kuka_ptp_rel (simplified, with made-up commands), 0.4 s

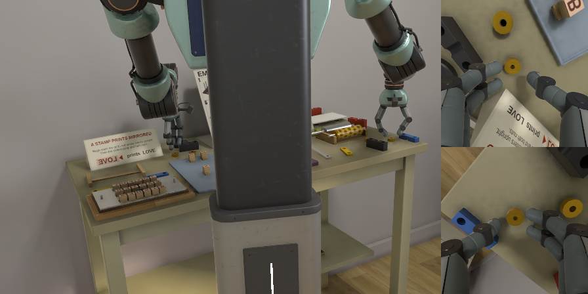R joints 28 35 53 30 -86 -91, 513 -543 37, 0 0 -100, 32 95 0, 29, tips 0 -24 146, 12 22 147, -12 22 147. L joints 27 -5 72 -4 -99 -17, 560 198 50, 0 0 -100, -95 31 0, 29, tips 0 24 146, 12 -22 147, -12 -22 147. Torso joints 837. Base. Camera -900 119 479, 95 -5 -30, -8 -99 -7

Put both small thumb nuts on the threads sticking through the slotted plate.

R: PTP_REL {A1 1.04, A2 -1.04, A3 -4.17, A4 -0.93, A5 2.84, A6 -1.41}
R: GRIP(28.8)
L: PTP_REL {A1 -0.07, A2 0.23, A3 -4.23, A4 0.23, A5 4.32, A6 0.24}
L: GRIP(29.0)
